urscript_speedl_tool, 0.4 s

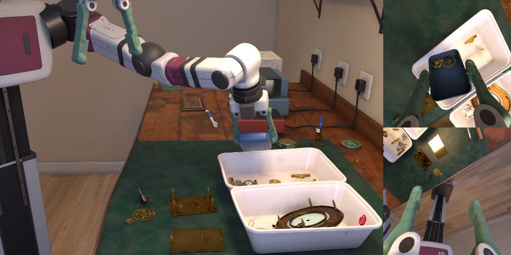R -145 109 658, 0 100 0, -70 0 -72, 100. L 157 356 870, 22 95 23, 95 -16 -26, 76. Camera 488, 0 36 93, 100 0 0

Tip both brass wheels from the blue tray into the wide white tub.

speedl(in_tool([0.000, 0.000, 0.000, 0.00, 0.00, 0.00]), a=5) # right
rq_move(0) # right
speedl(in_tool([-0.016, 0.024, 0.030, 0.07, -0.48, -0.54]), a=5) # left
rq_move(81) # left
